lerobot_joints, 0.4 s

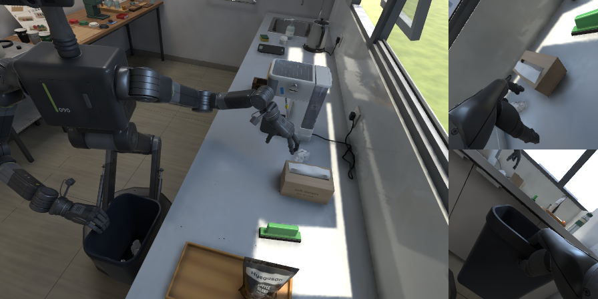R joints 18 31 -65 101 -108 28 128, 266 59 682, 5 42 -91, 11 90 42, 0, tips 15 38 124, 20 54 125, 3 53 124, -12 54 119, -27 61 108. L joints -46 29 90 105 47 -79 2, 5 736 914, -10 10 -99, -49 -87 -4, 96, tips 15 9 124, 23 -102 126, 6 -103 125, -10 -40 66, -21 -39 60. Torso joints 280. Base. Camera 764 475 1583, -73 3 -68, -2 100 7
{"right_j1.pos": 18.2, "right_j2.pos": 30.6, "right_j3.pos": -64.7, "right_j4.pos": 101.5, "right_j5.pos": -108.0, "right_j6.pos": 27.9, "right_j7.pos": 127.9, "right_grip.pos": 0, "right_thumb_x.pos": 15.1, "right_thumb_y.pos": 38.2, "right_thumb_z.pos": 124.0, "right_index_x.pos": 20.2, "right_index_y.pos": 54.3, "right_index_z.pos": 125.1, "right_middle_x.pos": 2.6, "right_middle_y.pos": 52.6, "right_middle_z.pos": 124.5, "right_ring_x.pos": -11.9, "right_ring_y.pos": 53.8, "right_ring_z.pos": 119.4, "right_little_x.pos": -27.1, "right_little_y.pos": 61.4, "right_little_z.pos": 108.5, "left_j1.pos": -46.2, "left_j2.pos": 29.0, "left_j3.pos": 90.3, "left_j4.pos": 104.9, "left_j5.pos": 47.5, "left_j6.pos": -78.6, "left_j7.pos": 2.2, "left_grip.pos": 100, "left_thumb_x.pos": 15.3, "left_thumb_y.pos": 9.2, "left_thumb_z.pos": 123.6, "left_index_x.pos": 23.5, "left_index_y.pos": -101.9, "left_index_z.pos": 125.6, "left_middle_x.pos": 6.3, "left_middle_y.pos": -103.3, "left_middle_z.pos": 125.2, "left_ring_x.pos": -9.7, "left_ring_y.pos": -40.0, "left_ring_z.pos": 66.3, "left_little_x.pos": -21.0, "left_little_y.pos": -39.0, "left_little_z.pos": 59.5, "t1.pos": 279.6, "forward.pos": 0.0, "left.pos": 0.0, "turn_left.pos": 0.0}

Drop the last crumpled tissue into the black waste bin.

{"right_j1.pos": 18.1, "right_j2.pos": 30.8, "right_j3.pos": -64.8, "right_j4.pos": 101.5, "right_j5.pos": -106.4, "right_j6.pos": 27.2, "right_j7.pos": 126.4, "right_grip.pos": 0, "right_thumb_x.pos": 19.2, "right_thumb_y.pos": 71.0, "right_thumb_z.pos": 107.1, "right_index_x.pos": 20.4, "right_index_y.pos": 40.7, "right_index_z.pos": 119.5, "right_middle_x.pos": 4.4, "right_middle_y.pos": 42.8, "right_middle_z.pos": 118.8, "right_ring_x.pos": -11.6, "right_ring_y.pos": 52.3, "right_ring_z.pos": 118.8, "right_little_x.pos": -26.9, "right_little_y.pos": 61.3, "right_little_z.pos": 108.4, "left_j1.pos": -43.2, "left_j2.pos": 32.9, "left_j3.pos": 89.5, "left_j4.pos": 92.4, "left_j5.pos": 34.4, "left_j6.pos": -70.1, "left_j7.pos": 7.3, "left_grip.pos": 100, "left_thumb_x.pos": 15.2, "left_thumb_y.pos": 9.8, "left_thumb_z.pos": 123.5, "left_index_x.pos": 23.6, "left_index_y.pos": -103.9, "left_index_z.pos": 125.2, "left_middle_x.pos": 6.4, "left_middle_y.pos": -104.0, "left_middle_z.pos": 125.4, "left_ring_x.pos": -9.8, "left_ring_y.pos": -40.6, "left_ring_z.pos": 65.4, "left_little_x.pos": -21.2, "left_little_y.pos": -39.5, "left_little_z.pos": 59.1, "t1.pos": 279.7, "forward.pos": -0.1, "left.pos": -0.1, "turn_left.pos": 0.0}
